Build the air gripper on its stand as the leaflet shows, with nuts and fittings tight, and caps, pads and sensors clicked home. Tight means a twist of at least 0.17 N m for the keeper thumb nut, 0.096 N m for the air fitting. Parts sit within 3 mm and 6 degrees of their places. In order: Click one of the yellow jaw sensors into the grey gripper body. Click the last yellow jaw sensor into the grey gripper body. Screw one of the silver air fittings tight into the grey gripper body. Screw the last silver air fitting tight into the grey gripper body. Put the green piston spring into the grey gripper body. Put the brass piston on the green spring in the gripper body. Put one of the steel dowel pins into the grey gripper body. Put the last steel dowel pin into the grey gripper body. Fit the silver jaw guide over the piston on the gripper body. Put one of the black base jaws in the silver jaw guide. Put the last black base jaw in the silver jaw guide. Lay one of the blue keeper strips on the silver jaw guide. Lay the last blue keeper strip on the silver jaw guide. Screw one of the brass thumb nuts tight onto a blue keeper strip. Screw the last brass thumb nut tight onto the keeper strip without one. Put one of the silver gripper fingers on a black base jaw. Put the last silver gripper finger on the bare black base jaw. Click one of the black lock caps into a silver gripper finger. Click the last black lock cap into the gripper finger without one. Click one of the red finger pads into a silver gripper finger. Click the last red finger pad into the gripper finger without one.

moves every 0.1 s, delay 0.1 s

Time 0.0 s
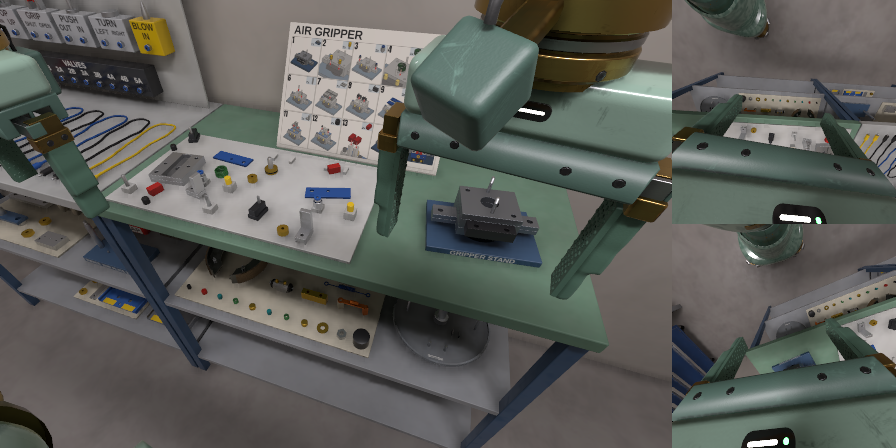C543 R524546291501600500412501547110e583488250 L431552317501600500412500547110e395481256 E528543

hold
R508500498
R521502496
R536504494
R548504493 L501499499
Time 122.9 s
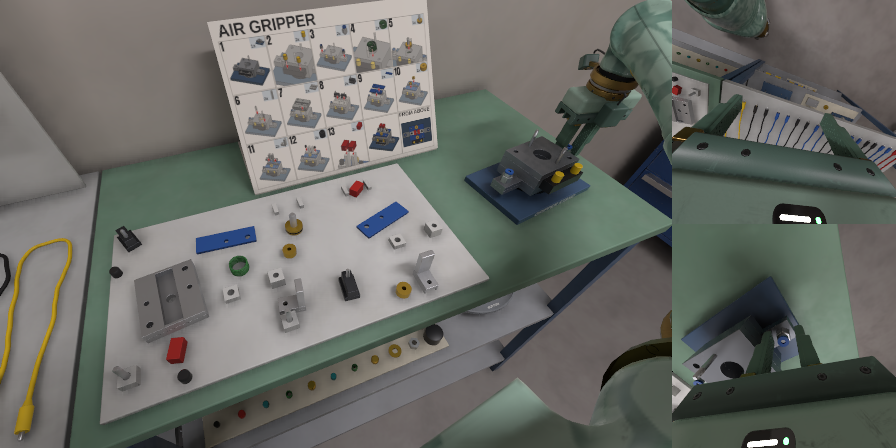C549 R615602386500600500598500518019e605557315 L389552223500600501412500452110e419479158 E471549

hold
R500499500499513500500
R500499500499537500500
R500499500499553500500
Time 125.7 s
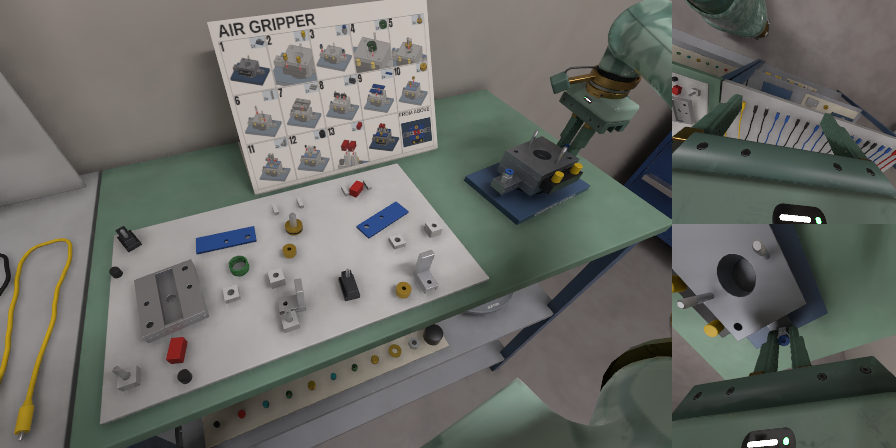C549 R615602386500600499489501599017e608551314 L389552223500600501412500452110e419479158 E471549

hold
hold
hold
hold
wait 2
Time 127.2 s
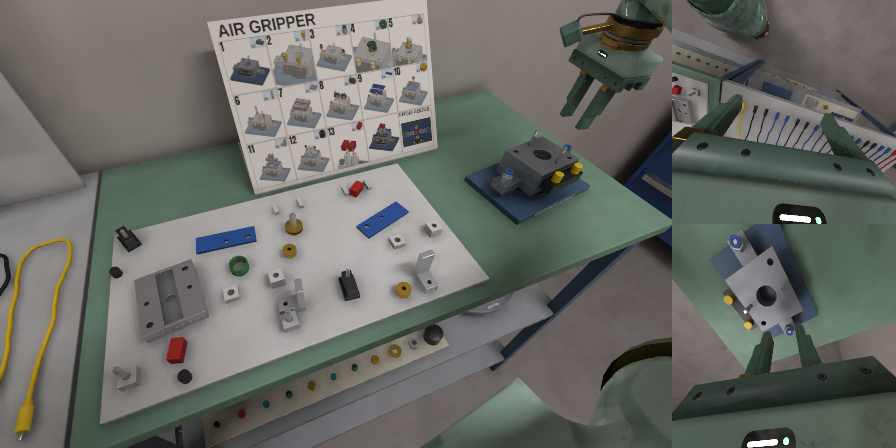C549 R603581382501600501472499596044e611544312 L389552223500600501412500452110e419479158 E471549

R448503478499477500500
R447506478499476501500
R446506478499476501500
R446506477499476501500
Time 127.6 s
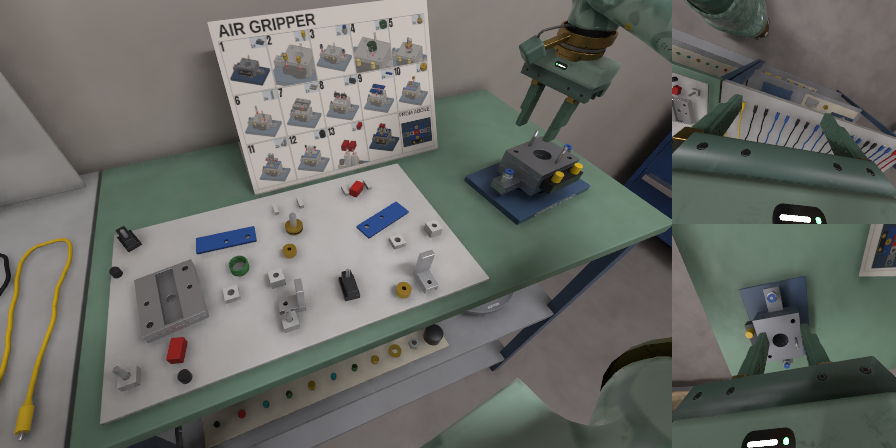C549 R578583372501600501438500578044e613545310 L389552223500600501412500452110e419479158 E471549

R446505478499476501500
R446506478499476500500
R446506478500476500500
R446506478500477501500
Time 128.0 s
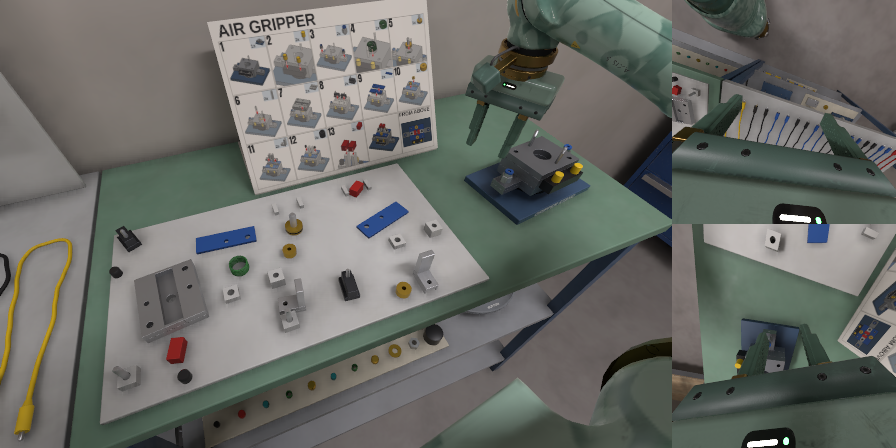C549 R558585364501600501417501556044e608549315 L389552223500600501412500452110e419479158 E471549

R447505478499477501500
R447505478499476500500
R447505478500476500500
R447505479500477501500
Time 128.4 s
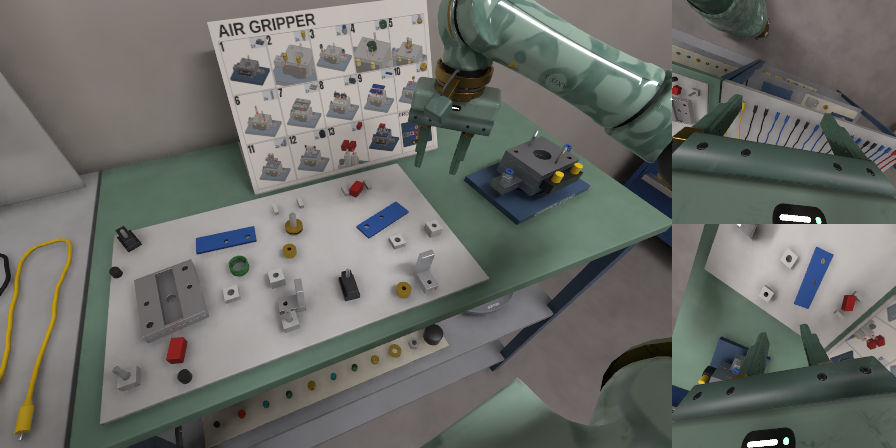C549 R533588353501600500402501519044e596554323 L389552223500600501412500452110e419479158 E471549

R448505479500477501500
R448505479500477500500e462503518
R447505478500477500500
R447505478500477500500
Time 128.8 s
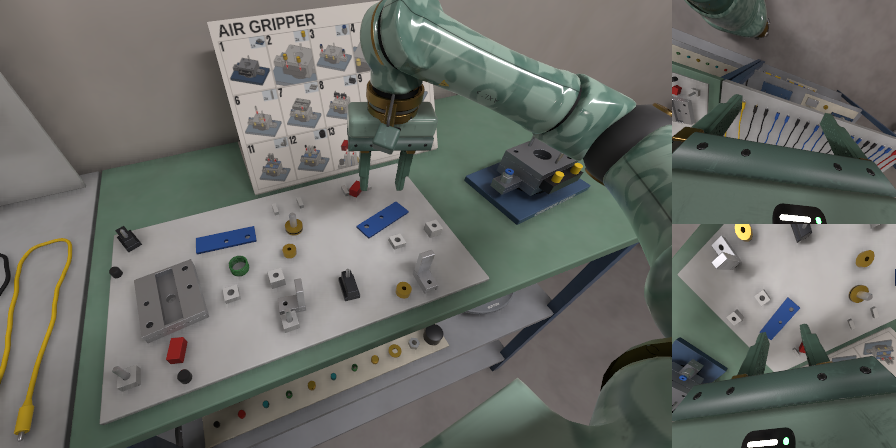C549 R513590346501600500401501489044e580556330 L389551223500600501412500452110e419479158 E471549

R448505478499477501500
R448504479500476501500
R448505479500476501500
R448505479500477501500e450502502
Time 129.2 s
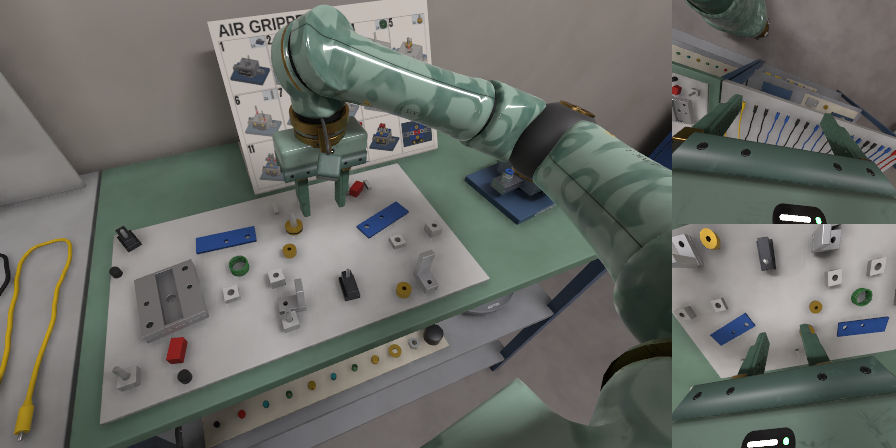C549 R490592337501600500410500456044e559558334 L389551223500600501412500452110e419479158 E471549

R447505479500477500500e450500499
R448505479500477501500e449504493
R454510481500480501500e454513488
R462516484500483501500e462519485
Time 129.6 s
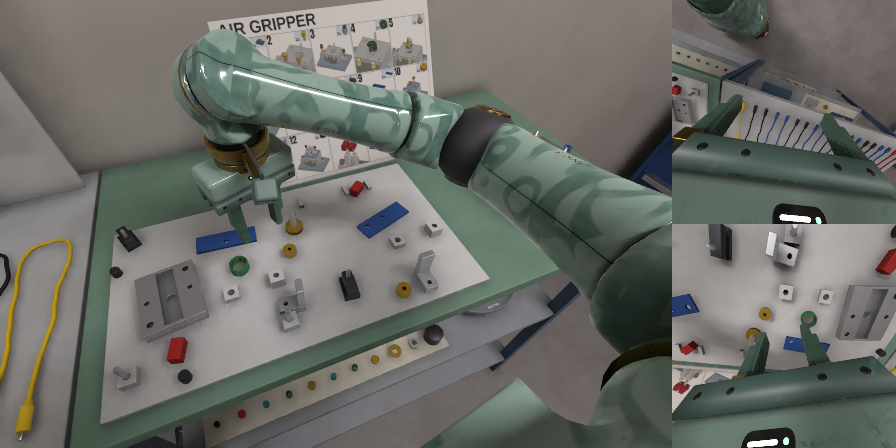C549 R467596327501600500432501427044e537560332 L389552223500600501412500452110e419479159 E471549

R477521491500489501500e477522487
R491521497e492520490
R499514500
hold
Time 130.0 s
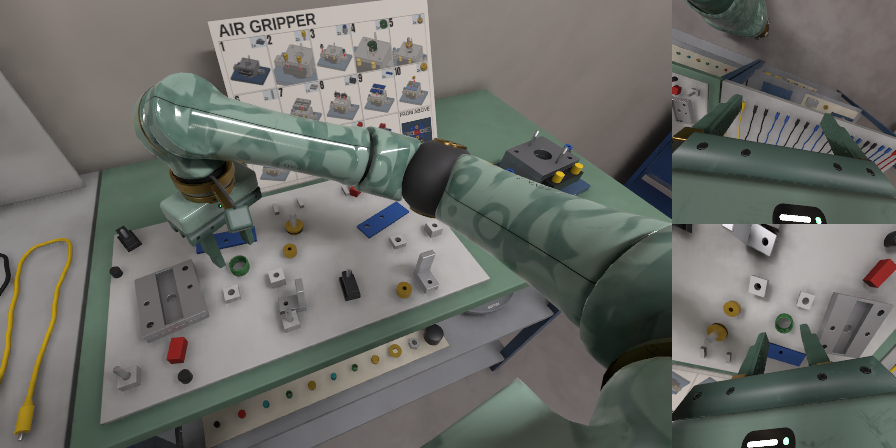C549 R462603325500600500437500422044e531567327 L389551223500600501412500452110e419479158 E471549

hold
hold
R500500500
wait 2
R500507499
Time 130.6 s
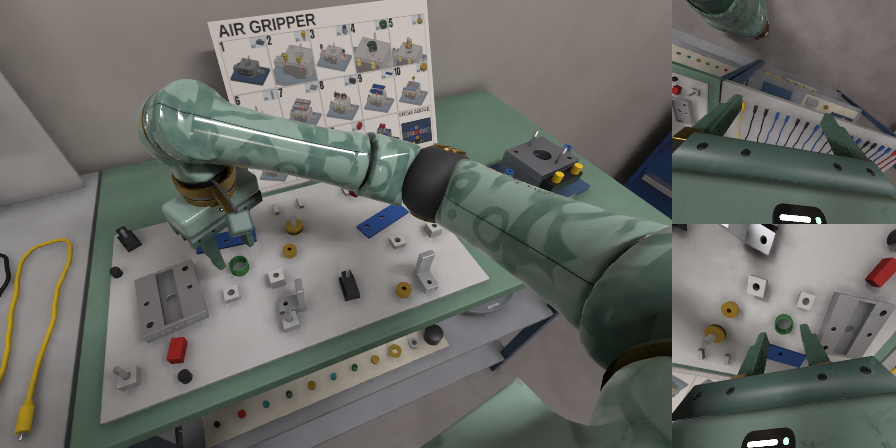C549 R462603325500600500437500423044e531568327 L389552223500600501412500452110e419479158 E471549

R501515499
R501517499
R501513500
R500507500
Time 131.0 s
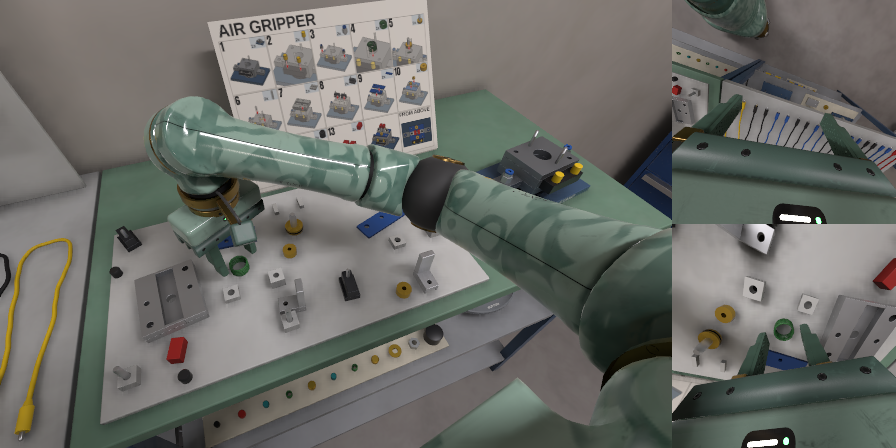C549 R462609325500600500437500422044e532572325 L389552223500600501412500452110e419479158 E471549

R500502500
hold
R501500500500500500460
R501500500500500500460
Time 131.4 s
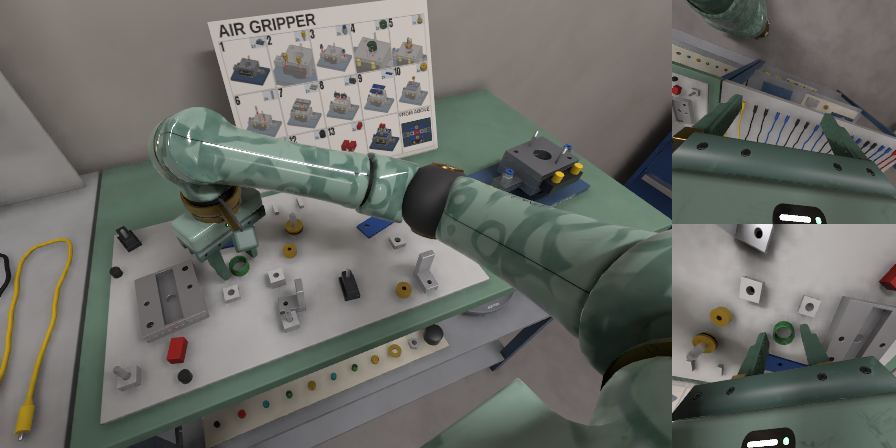C549 R462610325500600500437500422044e532573325 L389552223500600501412500452110e419479158 E471549

R500499500500500500467
hold
R501498500
R505488501
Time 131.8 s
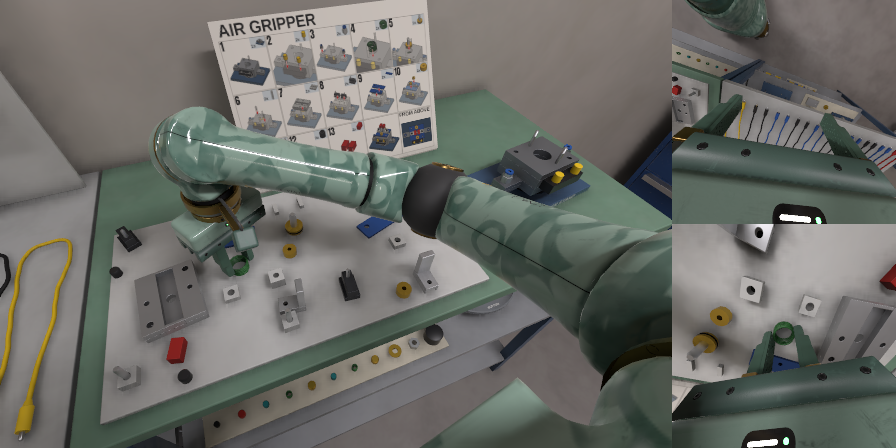C549 R462610325500600500437500422028e532573325 L389552223500600501412500452110e419479158 E471549

R511479503e508486509
R526479509e523487512
R541485516500501500500e539490513
R550488519500502500500e548491512
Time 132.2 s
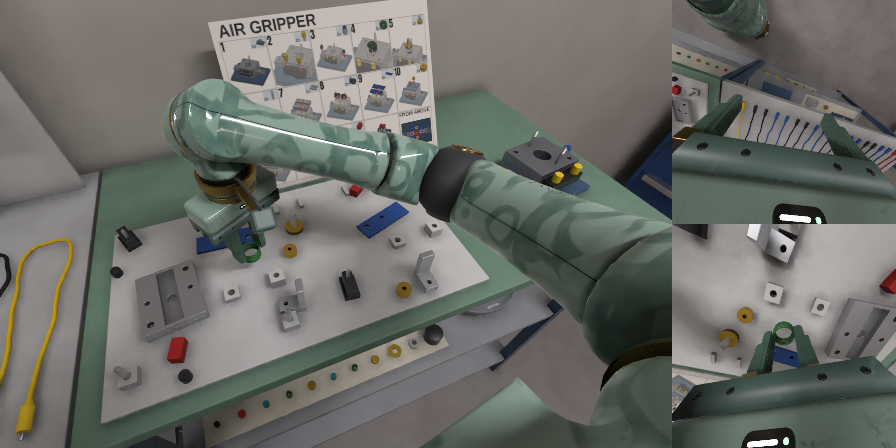C549 R475601330499600501436500423028e542568330 L389552223500600501412501452110e419479158 E471549

R552490519e549491508
R552490519499501499500e549492504
R551490519499502499500e548491500
R551491519500502499500e547491497
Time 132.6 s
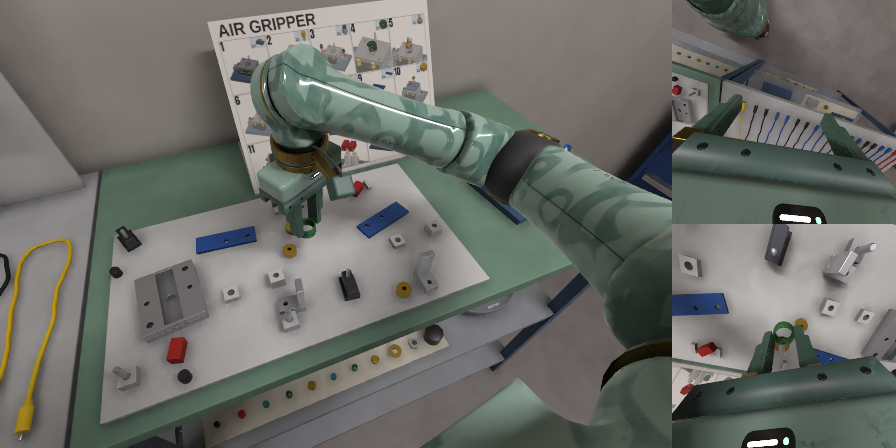C549 R494598337499600500435499424028e563565332 L389552223500600501412501452110e419479158 E471549

R552491520e547491494
R552491520500501499500e545491491
R551490520500502500500e543491488
R552490519e541490486
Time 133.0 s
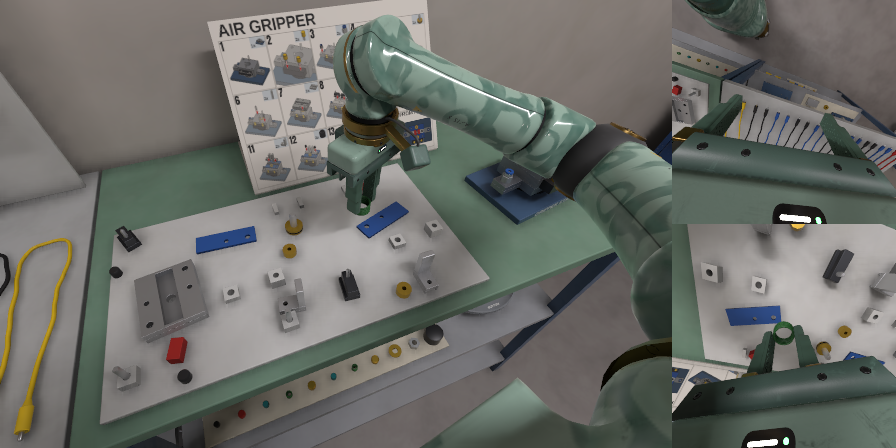C549 R516594346499600500433500426028e583561328 L389552223500600501412501452110e419479158 E471549

R552490519500502499500e539490484
R551490519
R551491519500502500500
R551491519
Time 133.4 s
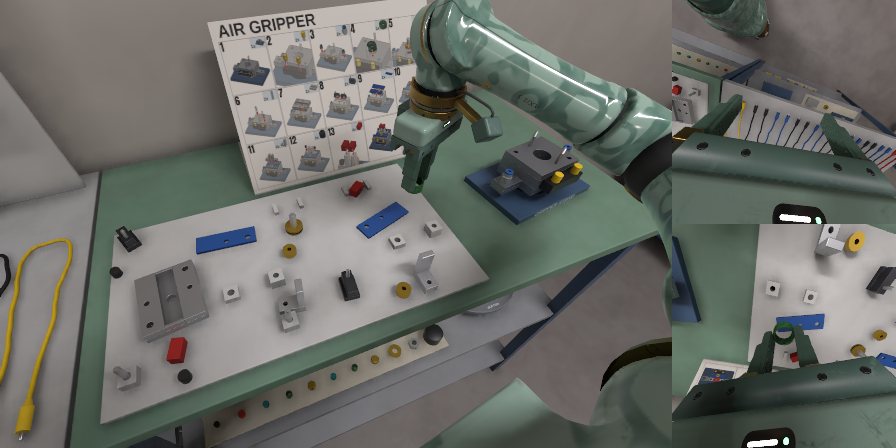C549 R538590354499600500431500427028e599556321 L389552223500600501412501452110e419479158 E471549

R551490519
R551490519500501499500e522489484
R551491519500502499500
R550491519501502499500
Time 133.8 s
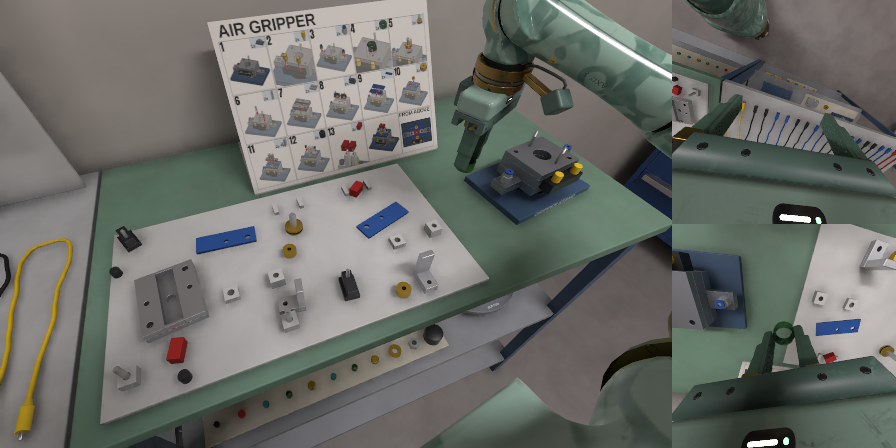C549 R560586362500600499430499428028e609551313 L389552223500600501412501452110e419479158 E471549

R550490519501502500500
R551490519
R551491519500502499500
R549493519501502499500
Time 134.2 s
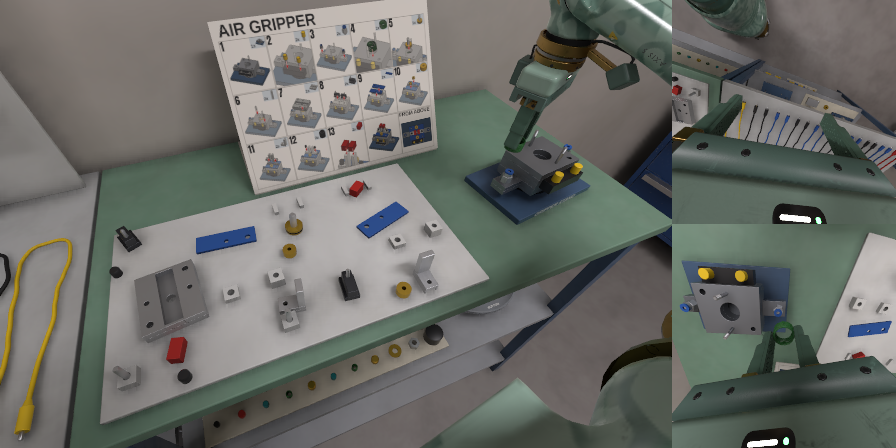C549 R582582371499600499428499430028e614546309 L389552223500600501412501452110e419479158 E471549

R545497517
R533508513e499505501
R520519508500501499500
R510523504
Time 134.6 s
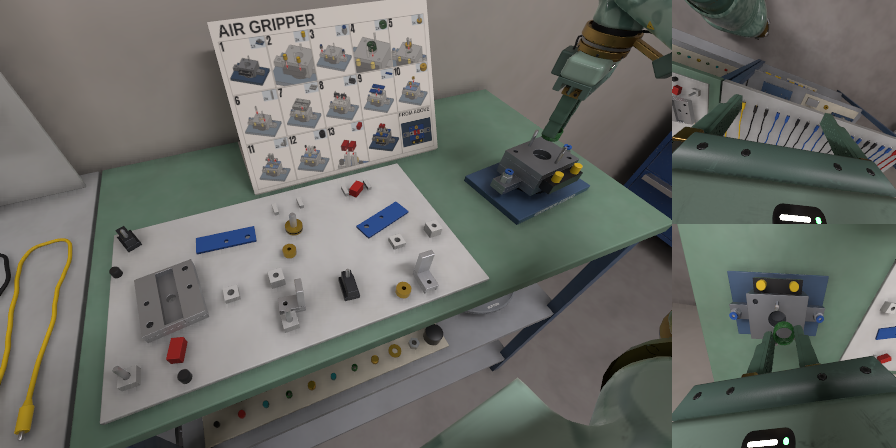C549 R597585376500600500428499431028e614547308 L389551223500600501412501452110e419479158 E471549

R504519502
R500511500
hold
hold
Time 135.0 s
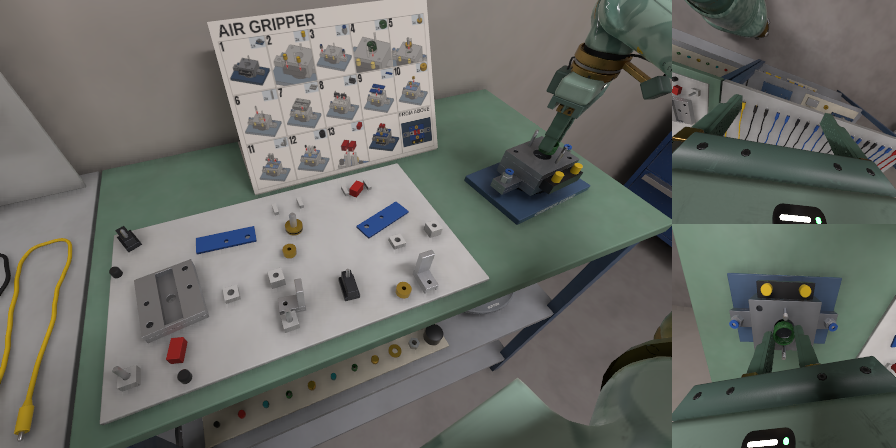C549 R598590377500600500427500431028e615548308 L389551223500600501412500452110e419479158 E471549

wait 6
R500504500
R499507501
R499508501
R500505500
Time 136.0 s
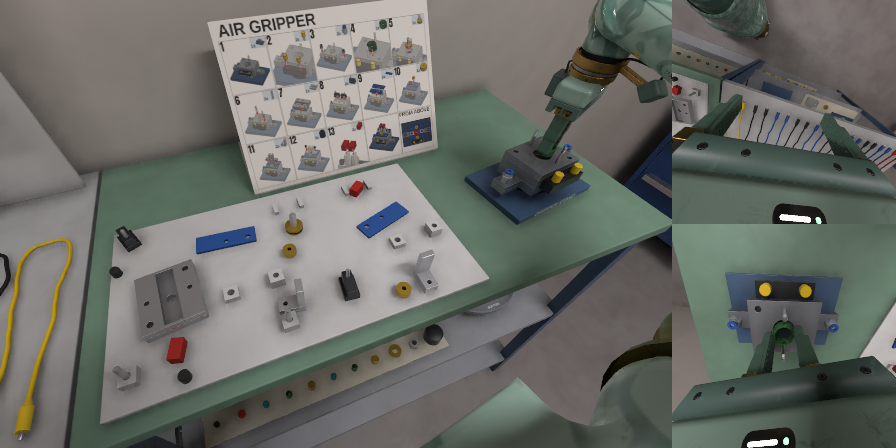C549 R597592377500600500427500431028e614549308 L389551223500600501412500452110e419479158 E471549

R500502500
hold
hold
hold
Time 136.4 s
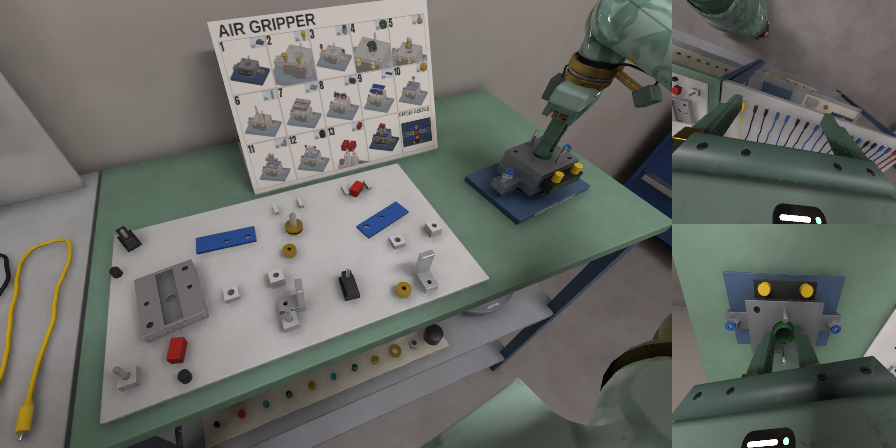C549 R597593377500600500427500431028e614549308 L389551223500600501412500452110e419479158 E471549

R500504499
R501507499
hold
R500501500
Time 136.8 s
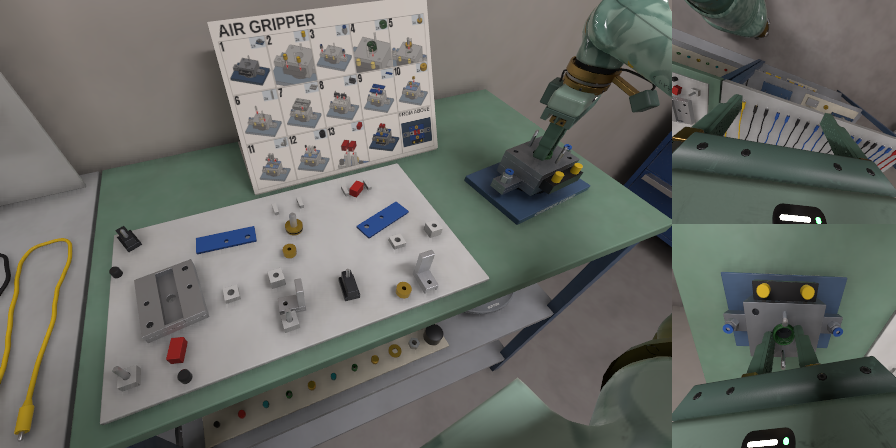C549 R598595377500600500427500431028e615550307 L389551223500600501412500452110e419479158 E471549

hold
hold
R500499500500500500510
hold
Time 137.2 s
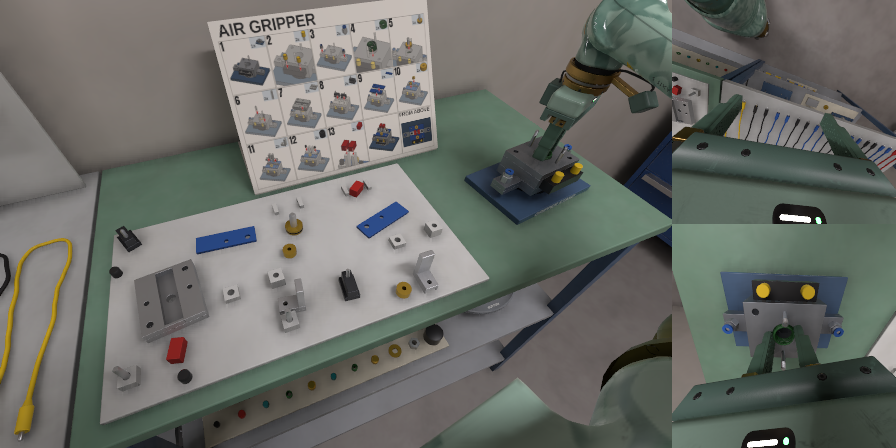C549 R597595377500600500427500431028e614550307 L389551223500600501412500452110e419479158 E471549

hold
hold
R500498499
R500488499
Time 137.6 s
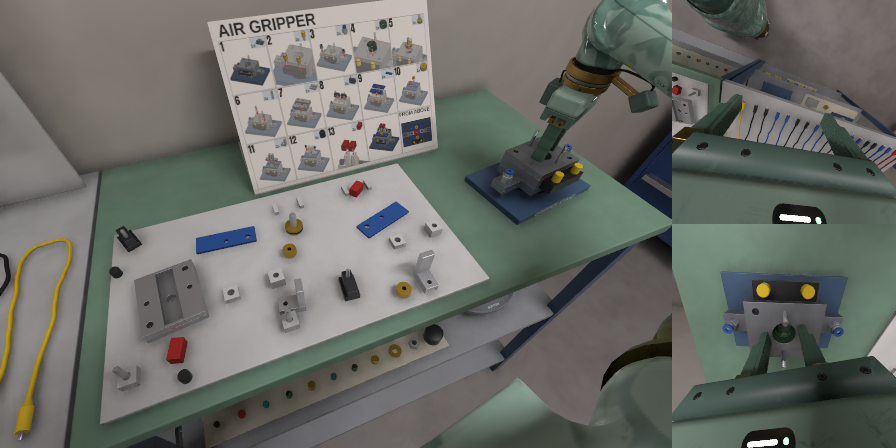C549 R597595377500600500427500431038e614550307 L389551223500600501412500452110e419479158 E471549

R498476499
R488469496
R477471493500501500489
R464481490
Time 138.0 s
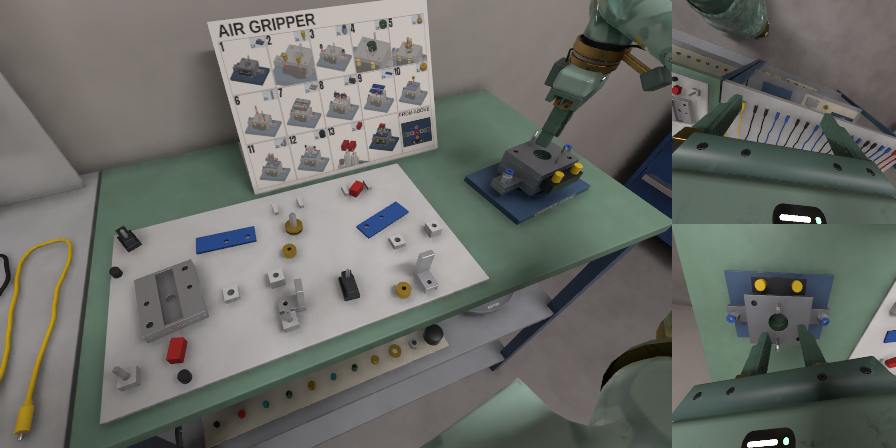C549 R592584375500600500427500432028e614547309 L389551223500600501412500452110e419479158 E471549

R454493487500501500500
R449501486499502500500
R448505486
R447506486499501501500
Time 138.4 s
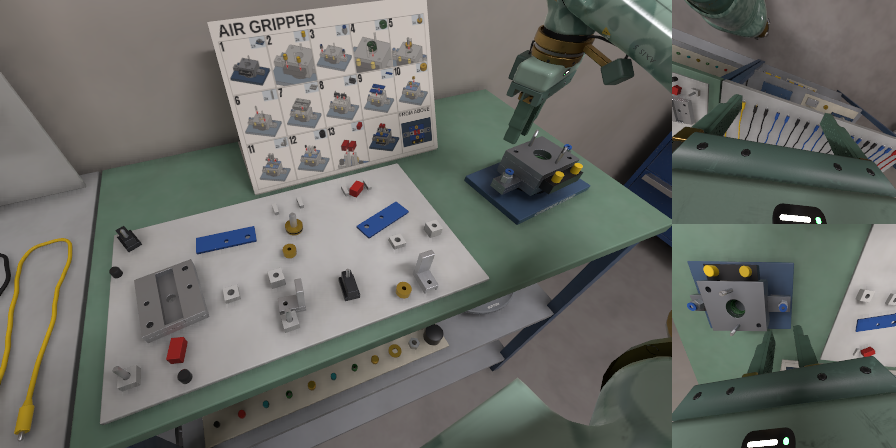C549 R572583370501600500425501434027e610549313 L389552223500600501412500452110e419479158 E471549

R447505485500502501500e481512515
R447505485500502501500
R448505485
R448505486499501500500
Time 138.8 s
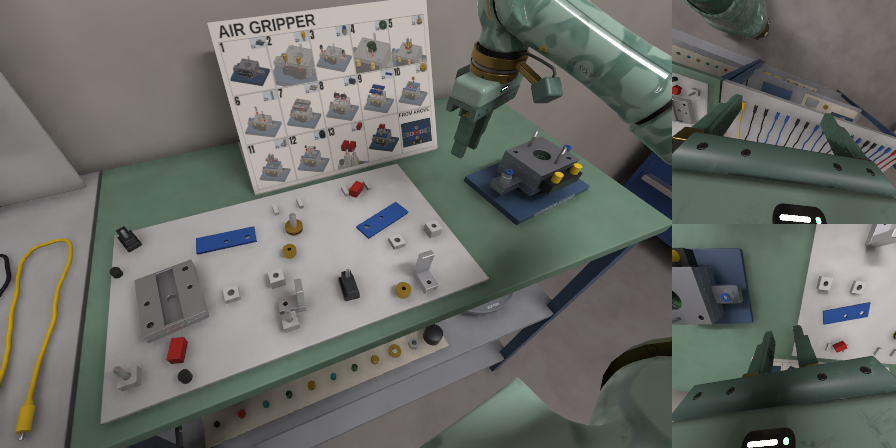C549 R549585364500600500424500435027e601553320 L389552223500600501412500452110e419479159 E471549

R447505486499502500500
R447504486500502501500
R448504485500502501500
R449505485
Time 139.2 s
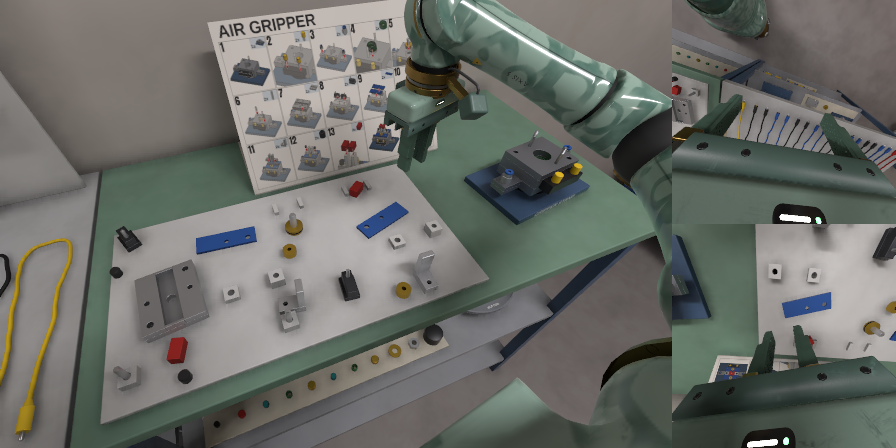C549 R524588357500600500422500438027e588555327 L389552223500600501412500452110e419479159 E471549

R448505486500501500500
R448505486500502500500
R448504486500502501500
R448504485500501501500e456506508
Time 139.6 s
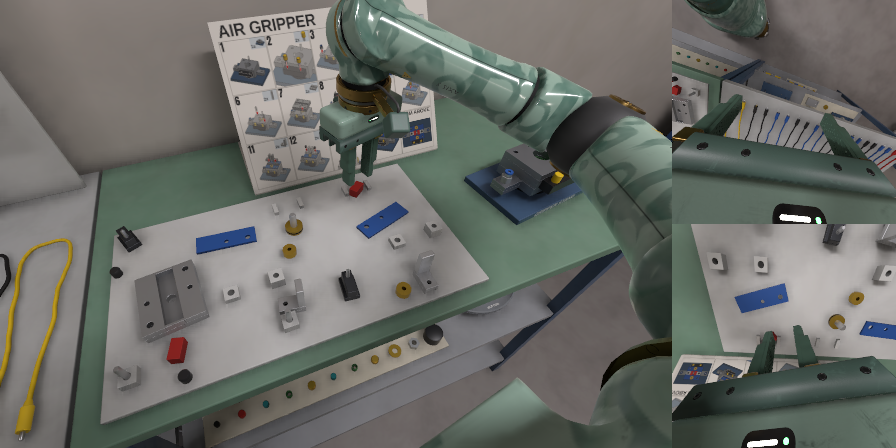C549 R501590351501600500420501440027e570555333 L389552223500600501412500452110e419479158 E471549

R449506486500501501500e454508505
R455511488500502501500e459510501
R463515490e467512497
R478520493e480516495
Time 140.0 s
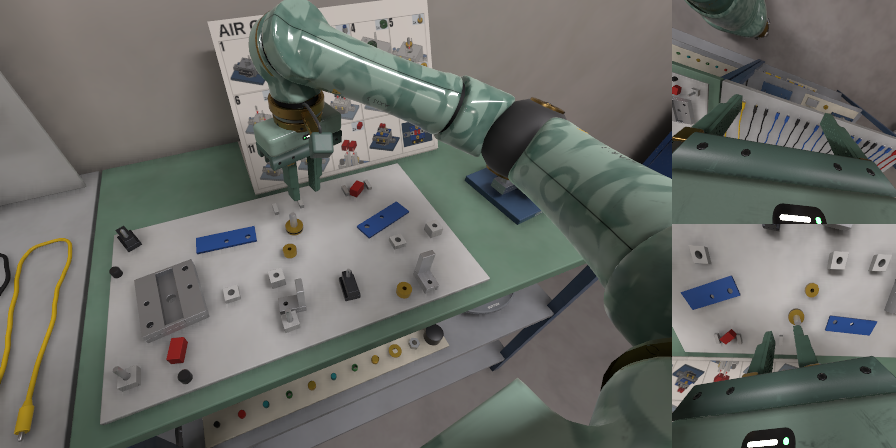C549 R485594347501600500419500441027e553559334 L389552223500600501412500452110e419479158 E471549

R492520498e493517495
R500514500
hold
hold
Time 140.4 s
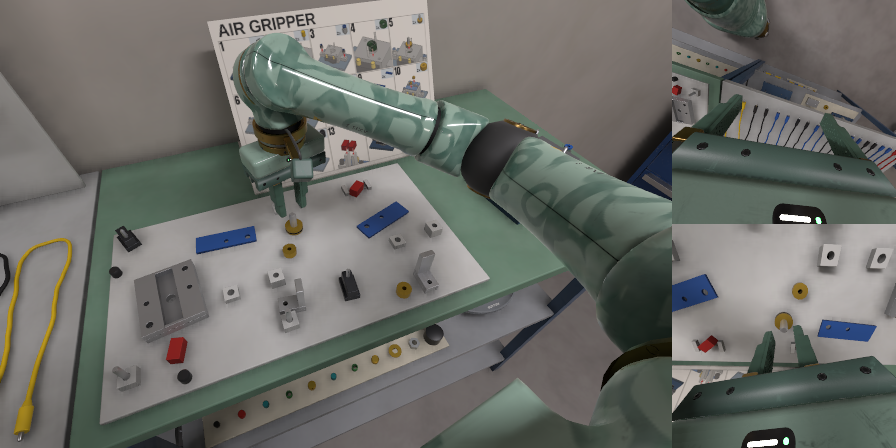C549 R482600346500600500419500441027e551563333 L389551223500600501412500452110e419479158 E471549

hold
R500500500
hold
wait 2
R501506500
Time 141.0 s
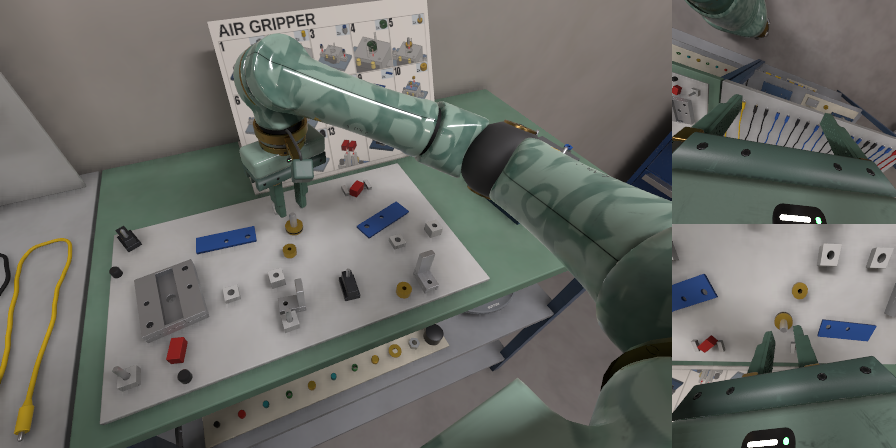C549 R482600346500600500419500441027e551563333 L389551223500600501412500452110e419479158 E471549

R501512500
R501513500
R500511500
R500511499
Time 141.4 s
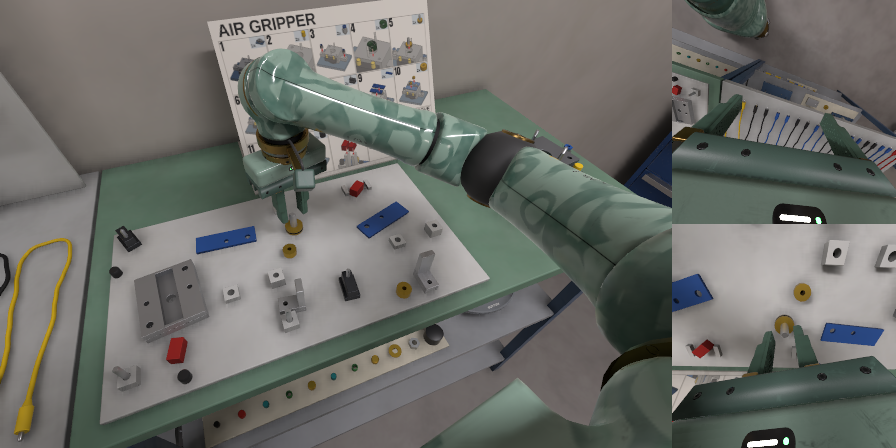C549 R483605346500600500419500441027e551567331 L389551223500600501412500452110e419479158 E471549

R500510499
R500506500
hold
hold
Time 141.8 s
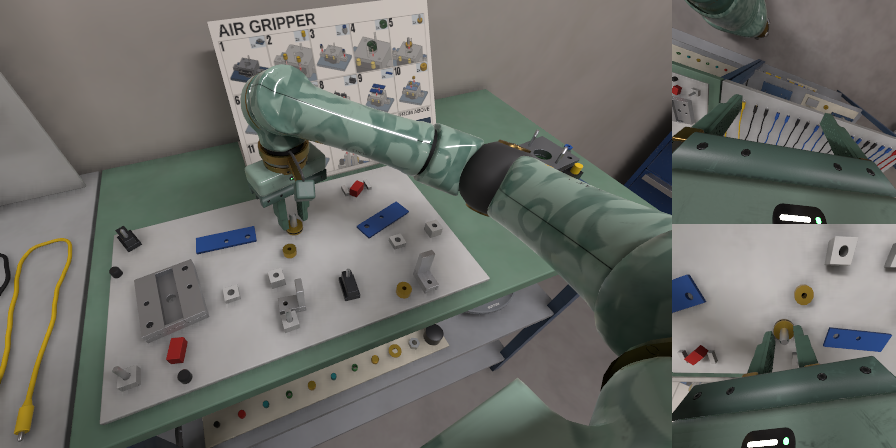C549 R483608346500600500419500441027e551569331 L389551223500600501412500452110e419479158 E471549

R501499500500500500473
hold
hold
hold
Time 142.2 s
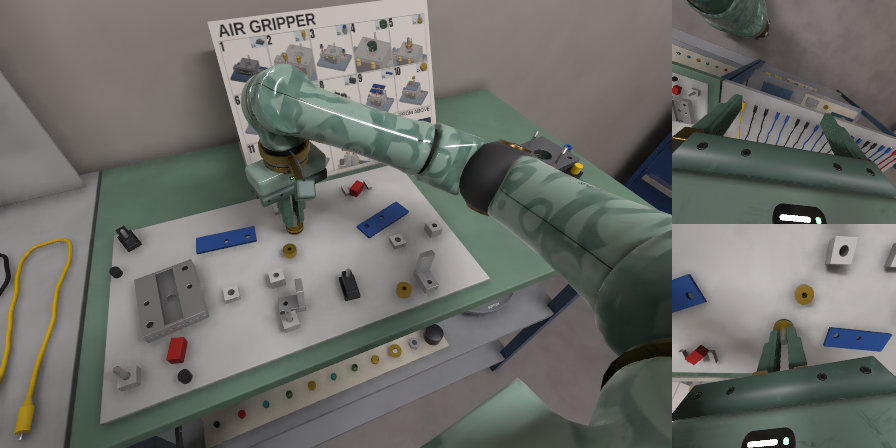C549 R483608346500600500419500441011e551569331 L389551223500600501412500452110e419479158 E471549

R501499500
R507492501
R516485504
R531483508500499500500e527491503
R544486511e538493500
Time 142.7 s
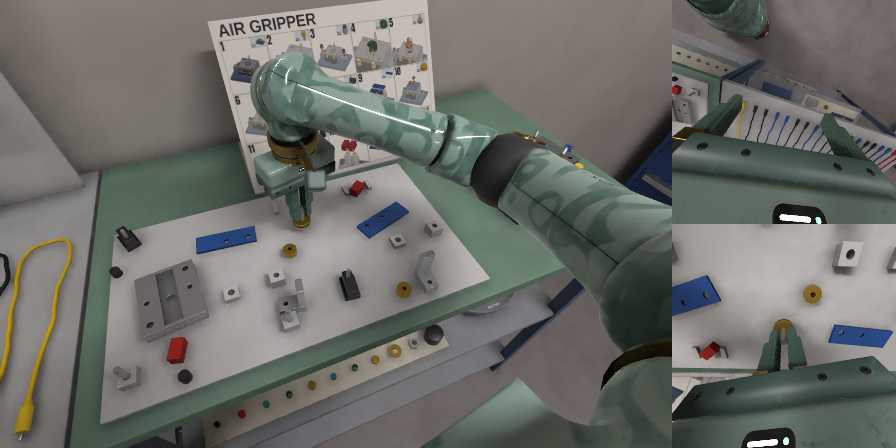C549 R490603348500600500420500441011e558566332 L389551223500600501412501452110e419479158 E471549

R550487513500499500500e544493497
R551487513500498499500
R552487513499498499500
R552487514499498500500
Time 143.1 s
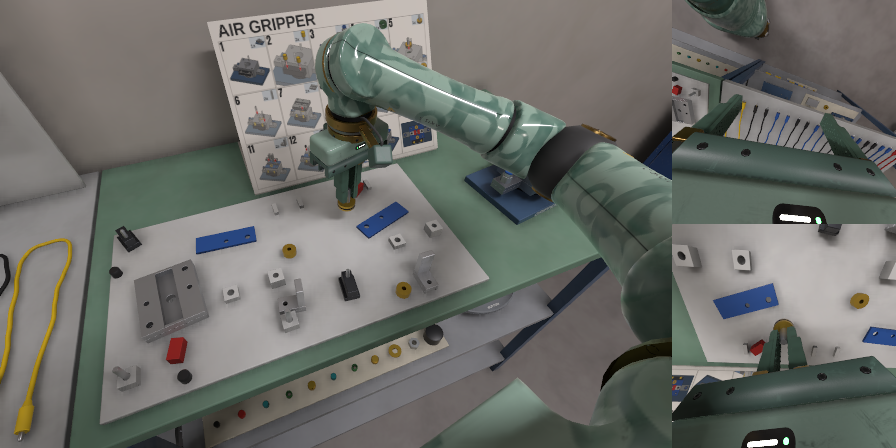C549 R514597354500600500421500439011e577562330 L389552223500600501412501452110e419479158 E471549

R551487514500498500500e539491488
R551487513e535491487
R551487513500499499500
R551487513500498499500
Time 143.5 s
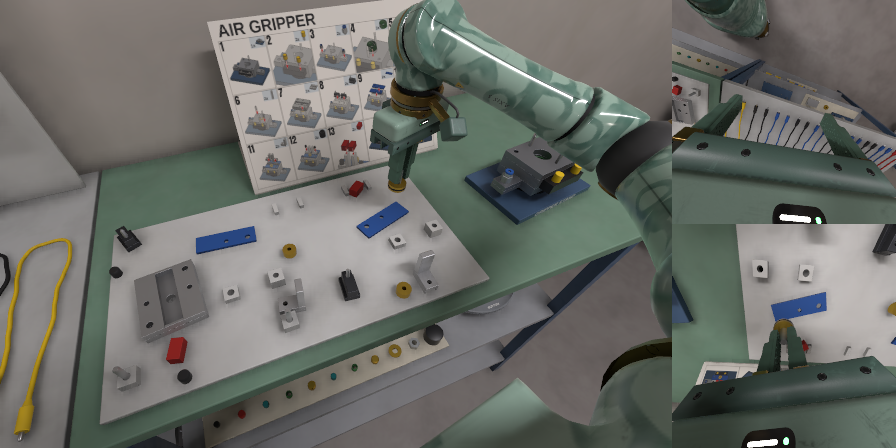C549 R533592360500600500422500437011e593557324 L389552223500600501412501452110e419479158 E471549

R551487513
R551487514500499500500
R551487514500499500500
R551487513500498500500e521490484
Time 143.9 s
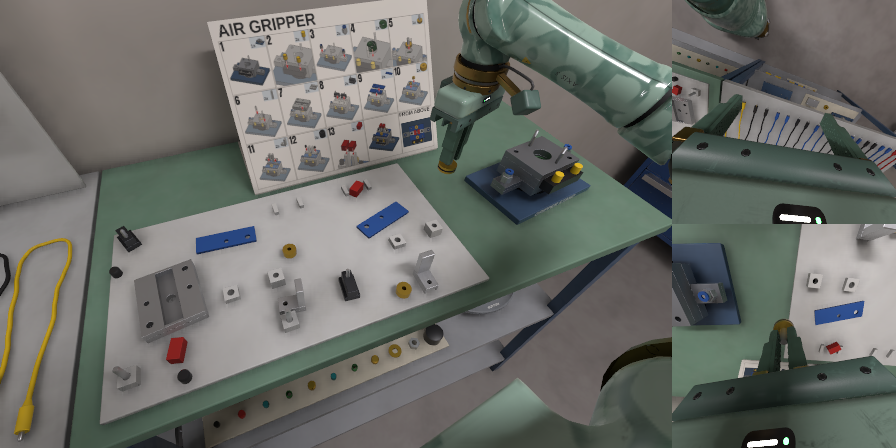C549 R555587366500600500424499435011e605551317 L389551223500600501412501452110e419479158 E471549

R551487513
R551488513501499499500
R551487513501499499500
R550487513501498499500
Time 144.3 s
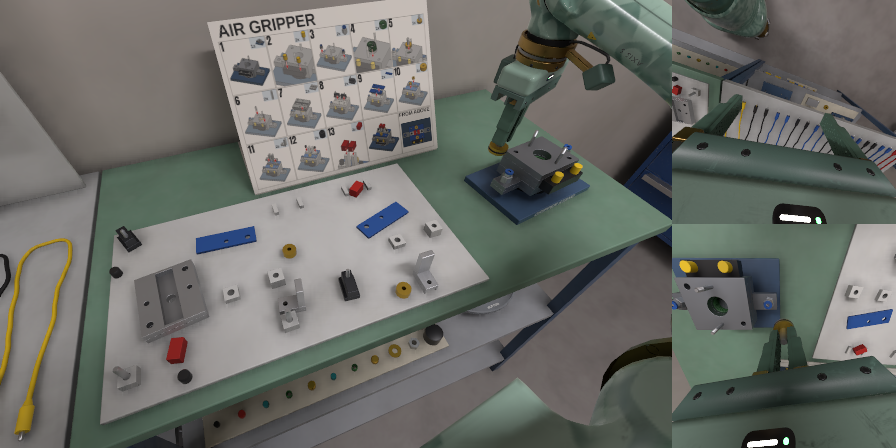C549 R576582371500600500425500433011e612547311 L389552223500600501412501452110e419479158 E471549

R548490513
R544496512500499500500
R534506509500499500500
R522517506
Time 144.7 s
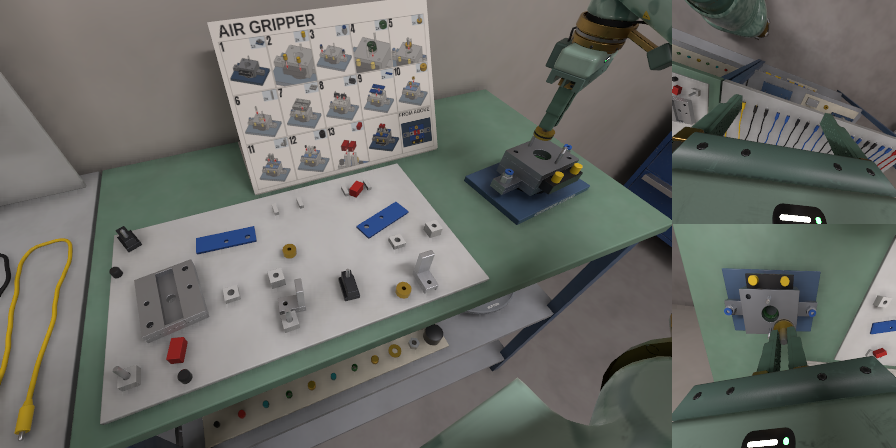C549 R595580376499600499427499432011e614544309 L389552223500600501412501452110e419479158 E471549

R510520503
R502518501
R500510500
hold
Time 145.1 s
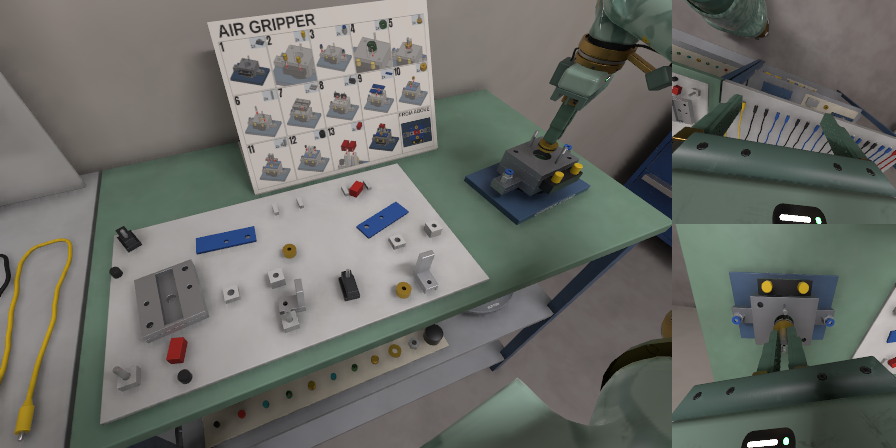C549 R598588377500600500427500432011e615545308 L389552223500600501412500452110e419479158 E471549

hold
hold
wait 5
R499504499
R499509499
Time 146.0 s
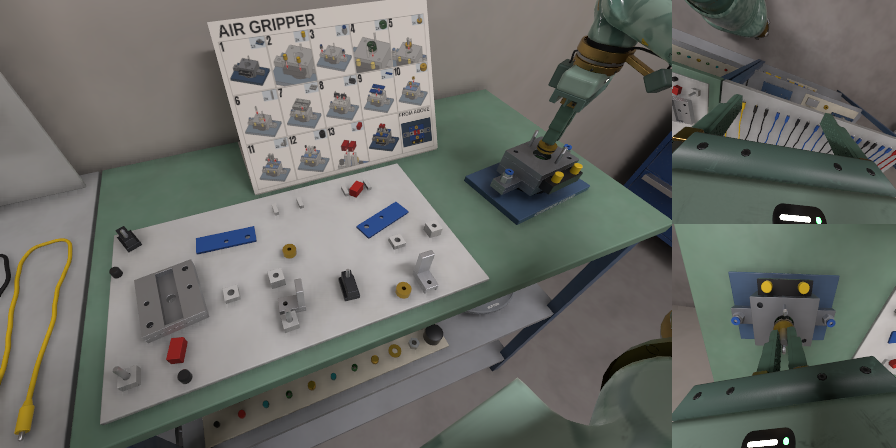C549 R597588377500600500427500432011e615545308 L389552223500600501412500452110e419479158 E471549

R500509500
R501505500
R500502500
hold
